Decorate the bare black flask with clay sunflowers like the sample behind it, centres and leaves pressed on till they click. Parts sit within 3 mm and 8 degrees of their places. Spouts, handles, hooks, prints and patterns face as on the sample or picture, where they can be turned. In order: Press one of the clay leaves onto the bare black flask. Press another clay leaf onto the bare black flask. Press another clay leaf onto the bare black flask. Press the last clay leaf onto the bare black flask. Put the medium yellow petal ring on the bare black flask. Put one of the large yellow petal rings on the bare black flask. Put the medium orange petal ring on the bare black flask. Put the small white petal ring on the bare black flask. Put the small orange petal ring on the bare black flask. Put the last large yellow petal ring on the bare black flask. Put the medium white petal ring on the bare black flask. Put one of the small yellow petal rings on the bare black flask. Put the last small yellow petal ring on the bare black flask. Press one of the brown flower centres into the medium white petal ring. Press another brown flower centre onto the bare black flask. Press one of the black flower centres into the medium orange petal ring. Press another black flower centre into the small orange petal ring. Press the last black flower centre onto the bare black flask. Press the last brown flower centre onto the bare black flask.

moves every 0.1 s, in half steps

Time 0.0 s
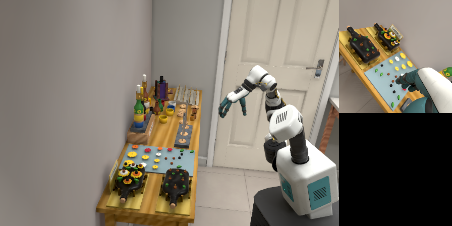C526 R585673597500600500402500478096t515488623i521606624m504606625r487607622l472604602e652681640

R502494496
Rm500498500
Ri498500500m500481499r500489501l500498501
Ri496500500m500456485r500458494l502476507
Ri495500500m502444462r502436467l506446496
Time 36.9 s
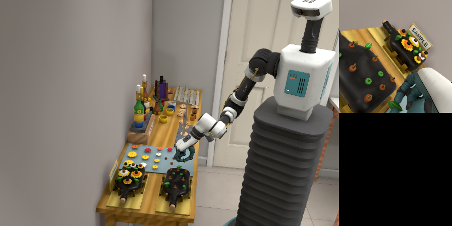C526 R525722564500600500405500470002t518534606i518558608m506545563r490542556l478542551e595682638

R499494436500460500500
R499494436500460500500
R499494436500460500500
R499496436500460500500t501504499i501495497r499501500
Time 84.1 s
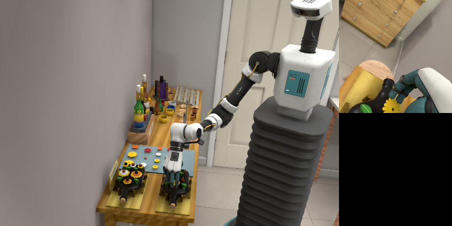C526 R514723528500600500477500403033t515522624i524569625m506569625r490543556l478541551e573681609

R500502498
R502504498
R502506500
R502506500
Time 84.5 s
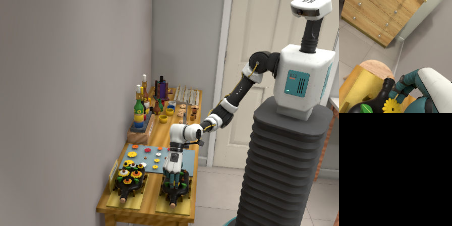C526 R514724528500600500477500403033t515522624i524569625m506569625r490543556l478541551e574681608

R502508500
R502508500
hold
hold
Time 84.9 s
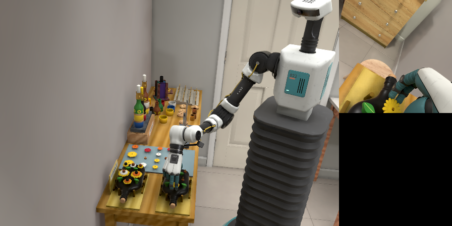C526 R514726528500600500477500403033t515522624i524569625m506569625r490543556l478541551e574682608

hold
Rt500507499m500495499
Rt500502500i500499500m500498500
Rt500499500i500501500m500501500
Rt500497500i500503500m500503500
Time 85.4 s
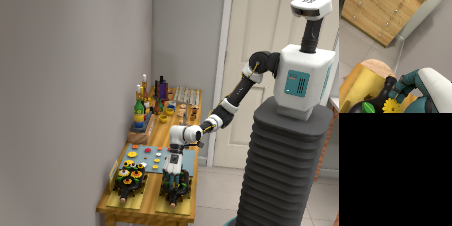C526 R514726528500600500477500403034t515521624i524569625m506570626r490543556l478541551e574682608

Rt500497500i500504500m500504500
Rt500497500
Rt500499500i500503500m500503500r500499502l500499502
Rr500498506l500498505
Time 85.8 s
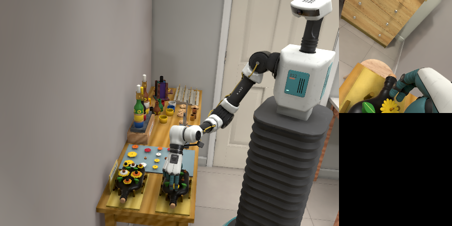C526 R514726528500600500477500403041t515518624i524573625m506574626r490543556l478541551e574682608

Rm500501499r500499504l500499504
R504490498r500497504
R502480500t500495500i500506500m500506499r500498504l501500502
R498468506500502500500t500490500i500511500m500510500
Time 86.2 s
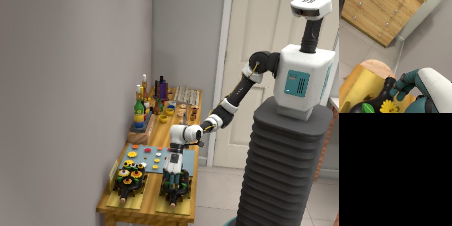C526 R514725528500600500477500403044t515517624i524576625m506576625r490540562l478540556e574681608

R492462514500504500500t500491500
R484460526500508500500r500500502l500500502
R475462538500512500500
R465468553500518500500r500501501l500500502
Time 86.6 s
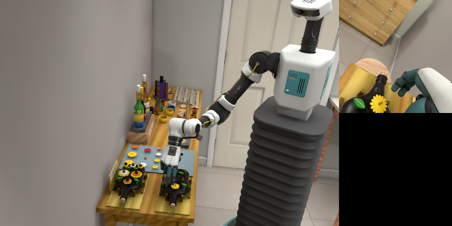C526 R512718531500600500473500404062t515509624i524585625m506585625r490539565l478540558e570678615

R455472569500522500500r500501501
R449478579500526500500
R442482585500528500500
R442488587500528500500
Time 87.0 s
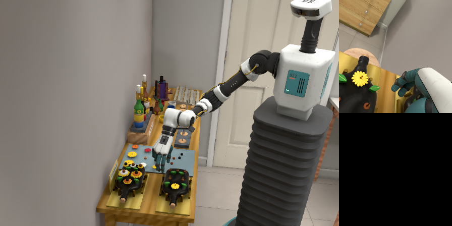C526 R502714546500600500458500409062t515508624i524585625m506585625r490540566l478540559e562668631

R440490587500528500500
R440496589500528500500
R440502589500528500500
R440510589502528500500
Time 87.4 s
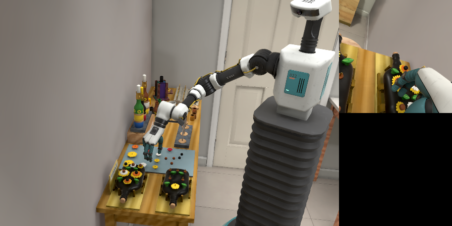C526 R488713566500600500439500420062t515508624i524585625m506585625r490540566l478540559e555653646

R440514587502528500500
R440520587500528500500
R440524587500528500500
R440532589500528500500
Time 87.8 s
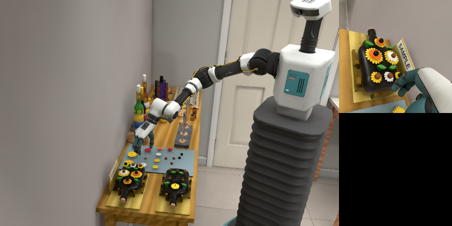C526 R477717582500600500427500432062t515508624i524585625m506585625r490540566l478540559e553645650

R440536587502528502500
R447540581502526502500
R453542573502524502500
R459544561500520500500
